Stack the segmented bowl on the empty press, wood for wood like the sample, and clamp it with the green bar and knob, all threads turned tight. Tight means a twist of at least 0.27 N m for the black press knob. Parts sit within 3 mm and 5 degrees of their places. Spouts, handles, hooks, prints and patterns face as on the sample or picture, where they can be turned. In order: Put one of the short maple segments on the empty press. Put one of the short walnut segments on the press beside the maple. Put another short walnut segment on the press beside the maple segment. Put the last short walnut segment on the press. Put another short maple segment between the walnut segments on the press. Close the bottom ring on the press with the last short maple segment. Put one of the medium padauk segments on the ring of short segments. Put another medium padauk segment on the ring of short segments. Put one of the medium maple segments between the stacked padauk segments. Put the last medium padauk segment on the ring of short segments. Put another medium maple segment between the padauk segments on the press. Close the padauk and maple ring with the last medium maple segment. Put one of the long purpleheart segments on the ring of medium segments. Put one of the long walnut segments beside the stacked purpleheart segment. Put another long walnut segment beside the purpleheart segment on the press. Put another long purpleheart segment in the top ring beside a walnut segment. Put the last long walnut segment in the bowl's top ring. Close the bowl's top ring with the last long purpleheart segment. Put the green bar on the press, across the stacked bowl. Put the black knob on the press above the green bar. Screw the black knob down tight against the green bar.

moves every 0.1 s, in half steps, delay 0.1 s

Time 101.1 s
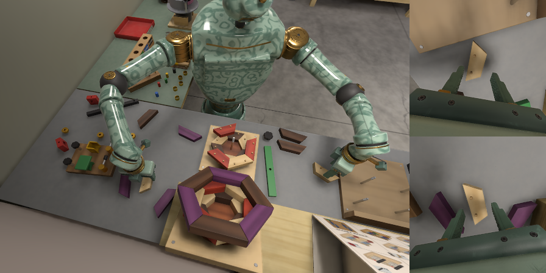C560 R441685313500600501600500491055e418626381 L623681321500600500434500425055e644646386

R500530500
R500520502
R500512502498500498460
R500504502498500500460
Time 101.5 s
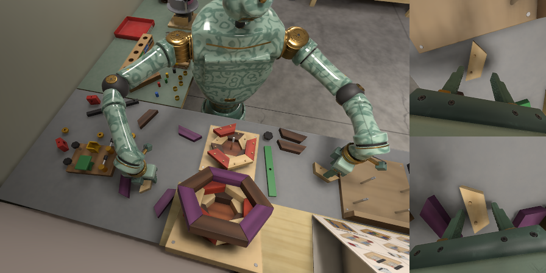C560 R441691312500600501600500491055e418630380 L623681321500600500434500425055e644646386

R502500502500500500463
hold
R500498500
R500484502
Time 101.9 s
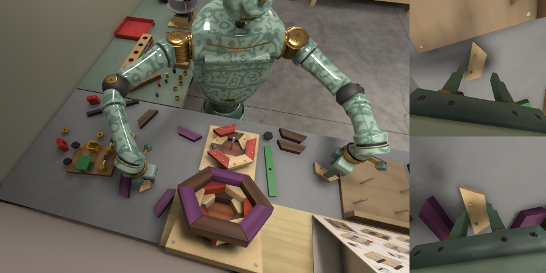C560 R441692313500600500600500491036e418630381 L623681321500600500434500425055e644646386

R504464502
R516436509500502500500
R535414520500504500500
R560412535500504500500
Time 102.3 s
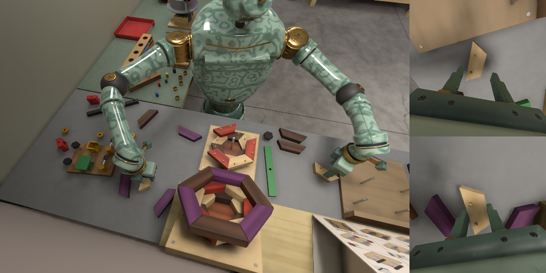C560 R442685313500600500600500490036e417627381 L623681321500600500434500425055e644646386

R584424548500504500500
R600440557502506500500
R605452559502506500500
R609462561502506500500
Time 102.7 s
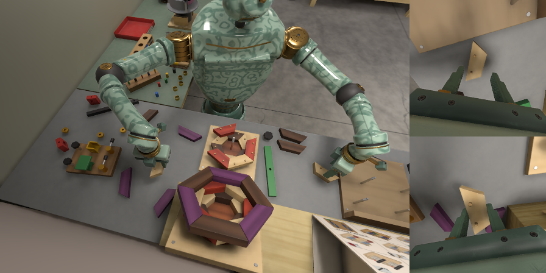C560 R459668322500600499599500486036e418618382 L623681321500600500434500425055e644646386

R613470563502506498500
R613480565500506498500
R613486563500506498500
R607494559502506500500
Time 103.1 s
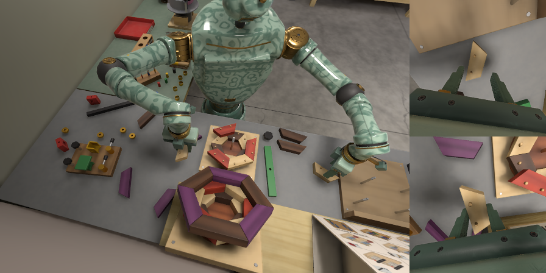C560 R483662335500600499598500482036e425610378 L623681321500600500434500425055e644646386

R598502555502504500500
R580514546500504498500
R560524537500504498500
R535528524
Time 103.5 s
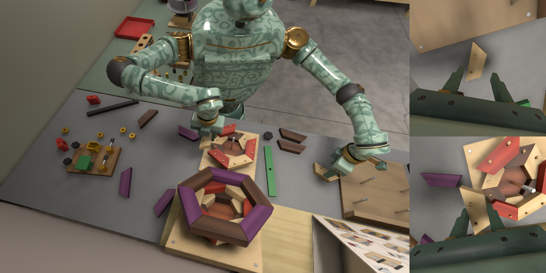C560 R503663346499600500598501479036e436605372 L623681321500600500434500425055e644646386

R518526511
R506518504500500498500
R502508502
hold
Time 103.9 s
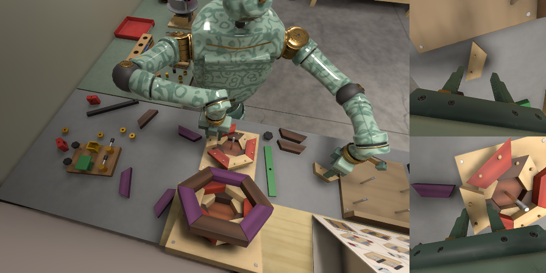C560 R508668349500600500597500477036e440607369 L623681321500600500434500425055e644646386

hold
R502508502500502500500 L504510502
R502518502 L506524504
R504522502500502498500 L506536504500498498500
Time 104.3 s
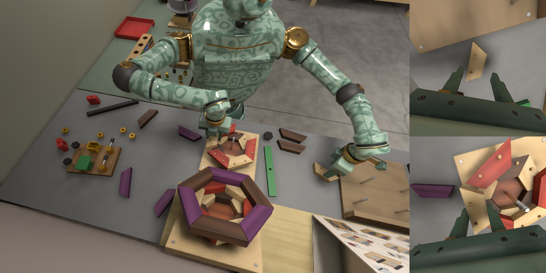C560 R508669349500600500597500477036e440607369 L623682321500600500434500425055e644647387

R504520502 L504540502
R502514500 L502538502
R502510500 L502532502
R502510500 L500522502
